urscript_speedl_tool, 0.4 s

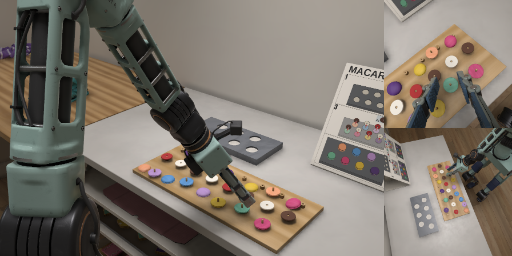R 98 555 786, 52 84 19, 33 1 -94, 43. Camera 1421, -1 44 90, 100 3 0

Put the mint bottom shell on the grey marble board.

speedl(in_tool([-0.031, 0.002, 0.043, 0.00, 0.00, 0.00]), a=5)
rq_move(176)
